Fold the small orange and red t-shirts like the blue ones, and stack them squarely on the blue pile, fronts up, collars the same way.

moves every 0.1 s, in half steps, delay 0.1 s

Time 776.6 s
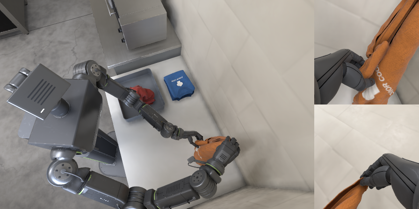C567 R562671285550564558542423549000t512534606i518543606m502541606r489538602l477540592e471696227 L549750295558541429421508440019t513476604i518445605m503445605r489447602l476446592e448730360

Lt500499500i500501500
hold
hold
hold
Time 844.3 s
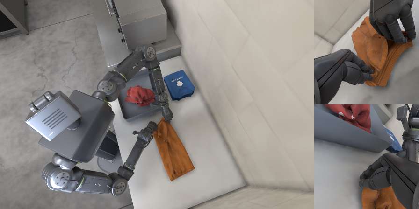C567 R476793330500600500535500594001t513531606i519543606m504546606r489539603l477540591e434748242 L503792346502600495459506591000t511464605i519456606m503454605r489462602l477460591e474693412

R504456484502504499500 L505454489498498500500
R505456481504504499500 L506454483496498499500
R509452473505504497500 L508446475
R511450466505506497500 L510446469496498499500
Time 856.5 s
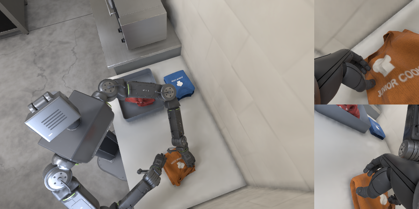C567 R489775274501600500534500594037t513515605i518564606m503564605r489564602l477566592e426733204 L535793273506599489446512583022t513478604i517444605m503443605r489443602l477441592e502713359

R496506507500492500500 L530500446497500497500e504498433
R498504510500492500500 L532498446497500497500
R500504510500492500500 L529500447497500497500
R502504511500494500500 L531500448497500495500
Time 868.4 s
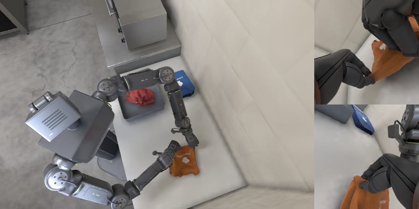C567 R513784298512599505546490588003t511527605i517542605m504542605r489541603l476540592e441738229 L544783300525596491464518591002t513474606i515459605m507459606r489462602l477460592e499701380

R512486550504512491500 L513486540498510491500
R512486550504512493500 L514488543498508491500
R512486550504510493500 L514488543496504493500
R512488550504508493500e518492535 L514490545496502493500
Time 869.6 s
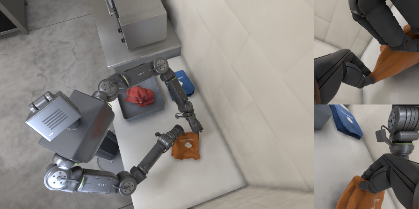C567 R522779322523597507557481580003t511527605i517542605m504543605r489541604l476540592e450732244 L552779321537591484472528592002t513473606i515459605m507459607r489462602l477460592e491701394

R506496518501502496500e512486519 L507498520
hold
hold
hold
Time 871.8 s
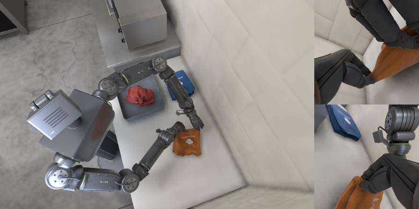C567 R524779327525597508557479580003t511527605i517542605m504543605r489542604l476540592e454731247 L554779326539590483472529592002t513473606i515459605m507459607r489462602l477460592e489702397

R493496463500506500500 L494498455500506500500 B501505512
R493498459500508500500 L493498451500508500500 B501506513
R493498455500508500500 L494498447500508500500 B501506515
R494500449500508500500 L494498441500508500500 B501506516
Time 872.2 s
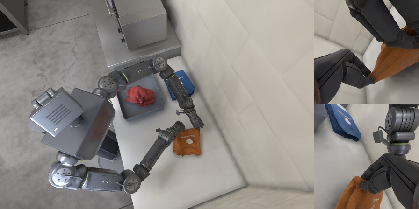C567 R524779327525597508557479580003t511527605i517542605m504543605r489542604l476540592e455731246 L554779326539590483472529592002t513473606i515459605m507459607r489462602l477460592e490702399

R493498445500508500500 L493496436500508498500 B501507517
R492498440500510500500 L492498432500510498500 B501507518
R492498438500510500500 L491498428500510500500 B501508519
R491498436500512500500 L492498424500512500500 B502508520
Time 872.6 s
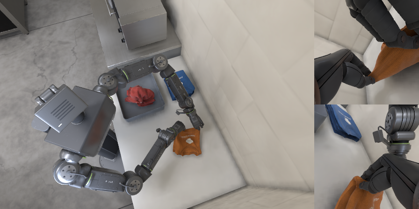C567 R524779327525597508557479580003t511527605i517542605m504543605r489542604l476540592e457733245 L554779327539590483472529591002t513473606i515459605m507459607r489462602l477460592e490703401

R490498432500512500500 L491498420500512500500 B502508521
R491498428500512500500 L492498416500512500500 B502508522
R490498423500512500500 L490498413500512500500 B501509523
R490498423500512500500 L489496409500512498500 B501510524
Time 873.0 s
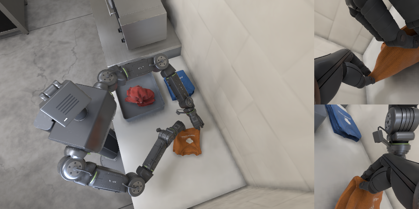C567 R524779327525597508557479580003t511527605i517542605m504543605r489542604l476540592e460735242 L554779327539591483472529592002t513473606i515459605m507459607r489462602l477460592e492704402

R490500421500512500500e476500439 L489496409500512498500 B501510524
R491498420500514500500e474500436 L490498405500512498500 B502510525
R490500415500514500500e473498436 L491498403500514500500 B502510525
R490498415500514500500 L489500401500514500500 B502510526
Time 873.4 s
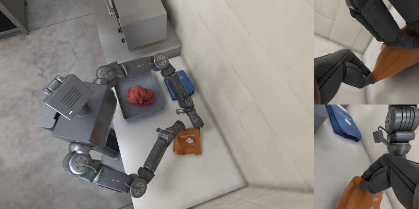C567 R524779328525597508556479580003t511527605i517542605m504543605r489542604l476540592e462735241 L554779327540590484472529591002t513473606i515459605m507459607r489462602l477460592e492704403

R488500415500514500500 L489498401500514500500 B502510526
R488498415500514500500 L487496400498514500500 B502511526
R488498413500514500500 L488496398498514500500 B502511526
R490498413500514500500 L488498398500514500500 B502511527
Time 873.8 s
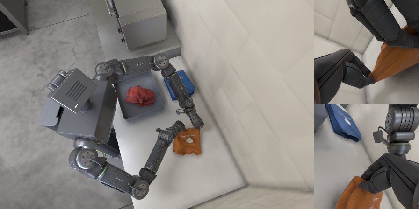C567 R524779328525597508556479580003t511527605i517542605m504543605r489542604l476540592e465735240 L554779327539590483472529591002t513473606i515459605m507459607r489462602l477460592e492705404

R490500415500514500500 L490498399500514498500 B502510527
R490498415500514500500 L490498399500514498500 B501510526
R488500415500514500500 L489498401500514498500 B501510526
R488498415500514500500 L489498403500514500500 B502511526
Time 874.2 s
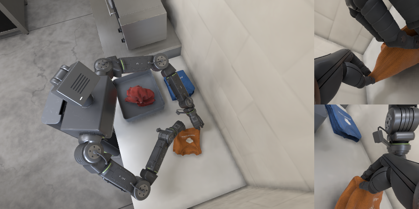C567 R524779328524597508556479580003t511527605i517542605m504543605r489542604l476540592e467735239 L554779327539590483472529591002t513473606i515459605m507459607r489462602l477460592e492705404

R489498417500514500500 L488496404500514500500 B502510525
R491500420500514500500 L492498407500514500500 B502510524
R492500422500514500500 L490498407500512500500 B501509524
R490500423500514500500e468478447 L489498409500512498500 B502510524
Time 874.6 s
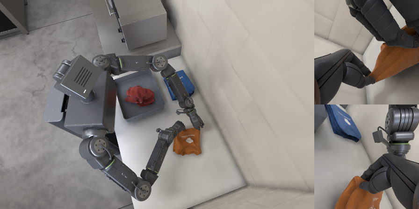C567 R524779327524597508557479580003t511527605i517542605m504543605r489542604l476540592e468733238 L555779327539591483472529592002t513473606i515459605m507459607r489462602l477460592e491704402

R489498425500512500500 L488498413499512498500 B502509523
R490498430500512500500 L489498417498512500500 B502509522
R492500432498512500500 L491498420498512500500 B501508521
R491498434498512500500 L492498422500512500500 B501508520
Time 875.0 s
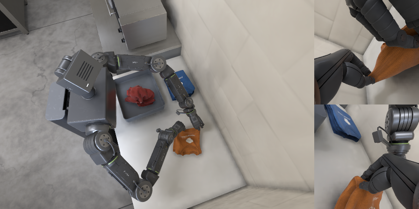C567 R524779327524597508557479580003t511527605i517542605m504543605r489542604l476540592e469729237 L554779326539590483472529592002t513473606i515459605m507459607r489462602l477460592e489705400

R490498438500510500500 L491496426500510498500 B501508519
R491498442500510500500 L492496432500510498500 B501507518
R492500447500510500500 L492496438500508500500 B501506517
R494500449500510500500 L493498443500508500500 B501506515
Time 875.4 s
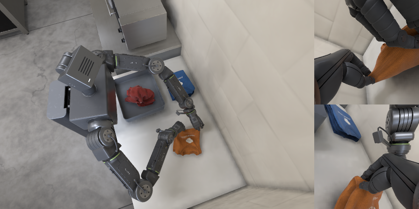C567 R524779327525597508557479579003t511527605i517542605m504543605r489542604l476540592e470726238 L554779326539590483473529592002t513473606i515459605m507459607r489462602l477460592e487704397

R493498453500508500500 L495498445500508500500 B501506514
R494498457500506500500 L493498451 B501505513
R493498463498506500500 L494498457500506498500 B501504512
R494498468498506500500 L493498461500506498500 B501504510
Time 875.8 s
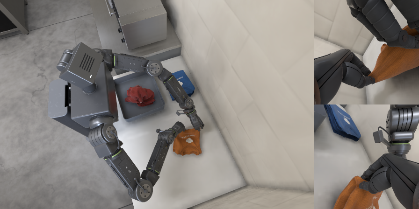C567 R524779326524597508557479579003t511527605i517542605m504543605r489542604l476540592e471723238 L554779325539590483473529592002t513473606i515459605m507459607r489462602l477460592e484705394

R495498472r501494497 L494498466 B501504508
R496498476500504500500 L495496472498504500500 B501503507
R497500481500504500500 L495498480 B500502505
R497498487 L496498484500502500500 B500501504
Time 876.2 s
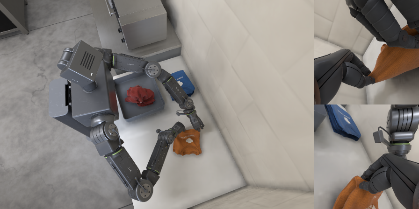C567 R524779326525597507557479579003t511527605i517542605m504543605r489541603l476540592e471721238 L554779325539590483473529592002t513473606i515459605m507459607r489462602l477460592e483705392

R496498491 L495498488500502500500
hold
hold
hold
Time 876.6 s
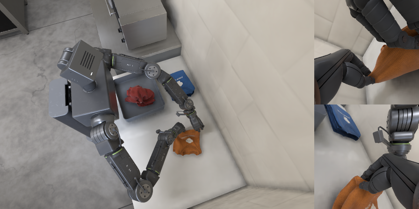C567 R524779325524597507558479579003t511527605i517542605m504543605r489541603l476540592e471720237 L554779323539590483473529592002t513473606i515459605m507459607r489462602l477460592e483705391

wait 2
R500500510 L500498510
R503500519500498502500 L501500521500498500500
R506502532 L506502534500496500500
R510502544500496502500 L509504546
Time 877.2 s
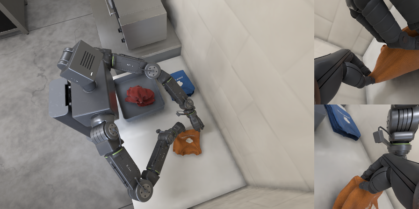C567 R524779326524597507558480579003t511527605i517542605m504543605r489541603l476540592e472721239 L554779325539590483473529592002t513473606i515459605m507459607r489462602l477460592e483705392

R510502550500494502500 L511504554500494500500e498512533
R510502552499494504500 L511504556e495512536
R510502552497494503500 L510502558500494500500e497514538
R508502551 L509502556500494498500e497510536
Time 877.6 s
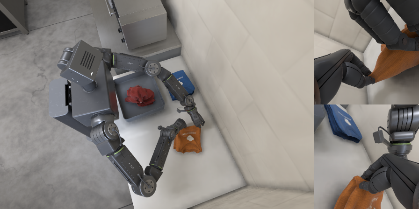C567 R526780333522597508556481581003t511527605i517542605m504543605r489541603l476540592e476725245 L557780333539591484471529591002t513473606i515459605m507459607r489462602l477460592e482707398

R508502551500494502500 L509500556e495510536
R508500549500494502500 L509502558500494500500e493508535
R508500549500494502500 L508500560500494500500e495506536
R507498549499492504500 L506500559501492502500e496504534
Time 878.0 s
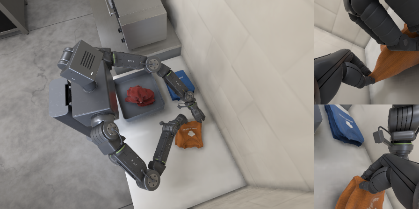C567 R528780341520598508553483583003t511527605i517542605m504543605r489541603l476540592e480727251 L558780341540590485468529590002t513473606i515459605m507459607r489462602l477460592e482708404

R507498547497490503500 L506498559501490502500e496498534
R507496547497488503500 L506498559501488502500
R506498545497488503500 L505496557501486502500
R506496545499488504500 L504496559501486502500
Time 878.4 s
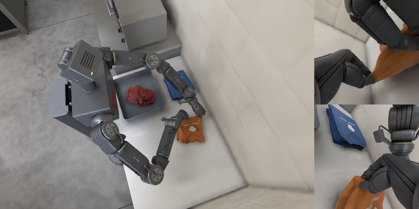C567 R529780348518598507549485586003t511527605i517542605m504543605r489541603l476540592e485728257 L560780350540591488463528589002t513473606i515459605m507459607r489462602l477460592e481707410

R506496543499488504500 L504496559501486502500
R504496542497488503500 L502496558501488502500
R504496542497486503500 L502496558499488504500
R502496544497486503500 L500498558499486504500
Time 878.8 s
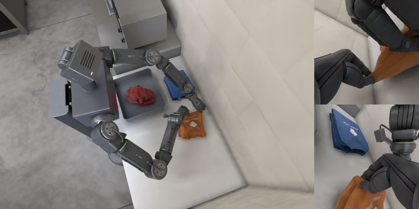C567 R530780355515599507544487589003t511527605i517542605m504543605r489541603l476540592e489728262 L561780359539592492456526586002t513473606i515459605m507459607r489462602l477460592e481705415

R502496544499486504500 L498498559501486504500
R499494545499488504500 L496496557501486502500
R495496544499488504500 L494494558501488502500
R495494544497490503500 L493494556500490502500
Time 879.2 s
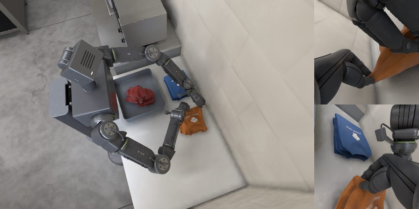C567 R531780361513599508538488592003t511527605i517542605m504543605r489541603l476540592e492727267 L561780367538592494450526583002t513473606i515459605m507459607r489462602l477460592e480703419

R493494546497490503500 L490494557499490504500
R491494545498490501500 L490494557499490504500
R489494547500490502500 L488494557501490502500
R487494544500490502500 L486494556501490502500
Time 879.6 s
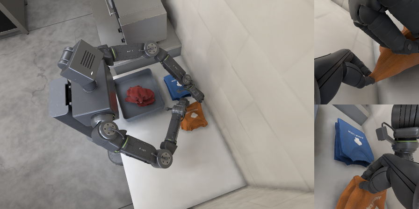C567 R530779368510599507533490594003t512527605i517542605m504542605r489541603l476540592e495727273 L560779376536593496445525580002t513473606i515459605m507459607r489462602l477460592e478701425

R487492546500490502500 L484492556501490502500
R487490544498492501500 L484492556500490502500
R486490540498492501500 L486492548500492502500
R488492532 L489494538500494502500
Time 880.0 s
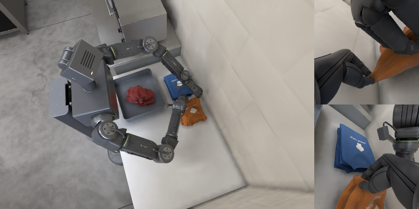C567 R529778376509599507527491596003t512527605i517542605m504542605r489541603l476540592e497727281 L558778386535594499440524576002t513473606i515459605m507459607r489462602l477460592e475699433

hold
L493496511
R496498501
hold
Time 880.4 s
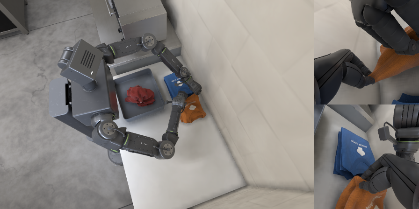C567 R528778379508599506526492596003t512527605i517542605m504542605r489541603l476540592e497727283 L557778389535594499438524575002t513473606i515459605m507459607r489462602l477460592e475698435

hold
hold
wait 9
R494496507 L496496507
R492492515 L492492515
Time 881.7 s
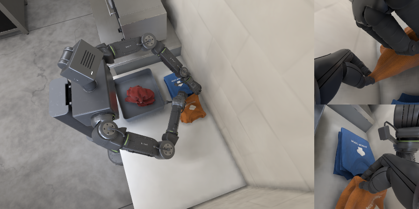C567 R527778379508599506526492596003t512527605i517542605m504542605r489541603l476540592e497727283 L557778389534594499438523575002t513473606i515459605m507459607r489462602l477460592e474698435

R488488526 L489488526
R485484535 L485486535500498500500
R482484541 L484484541
R481484543500502500500e507496537 L483484543
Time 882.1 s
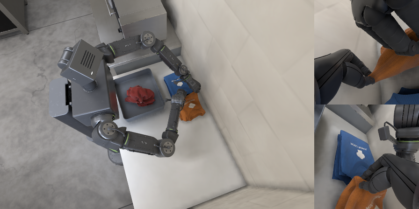C567 R526776383508599506526492596003t512527605i517542605m504542605r489541603l476540592e498727286 L555776393534594499438523575002t513473606i515459605m507459607r489462602l477460592e473697438

R481484543 L481484545500498500500
R481486545 L480486547
R481488545500502500500 L480488547
R481490545 L482490547
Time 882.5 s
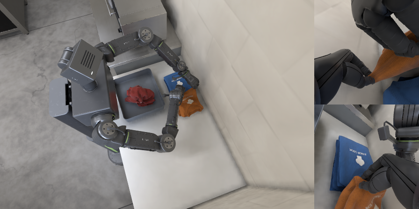C567 R524774390508599506526492596003t512527605i517542605m504542605r489541603l476540592e499726291 L553774400534594499437523574002t513473606i515459605m507459607r489462602l477460592e470694443

R481492545 L480492547500498500500
R478492546502502500500 L481494545
R478492546 L480494547
R479494544 L480494547
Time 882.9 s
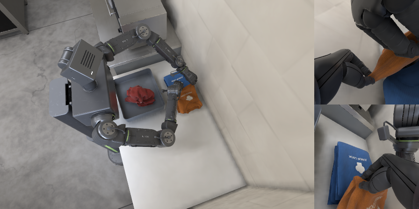C567 R521773397508599506527492596003t512527605i517542605m504542605r489541603l476540592e498727298 L550773408535594500437524574002t513473606i515459605m507459607r489462602l477460592e466693448

R481494545500502500500 L481494545
R481496545 L480496547498498500500
R481496545 L482496547
R480496547 L482498547
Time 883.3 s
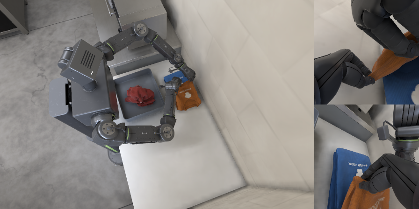C567 R518773405508600506528492596003t512527605i517542605m504542605r489541603l476540592e498727305 L547773415535594499436524573002t513473606i515459605m507459607r489462602l477460592e462693452

R480498547502502499500 L482498547
R481500545 L483500545
R479504544 L481504545
R481506543500502500500 L481506543
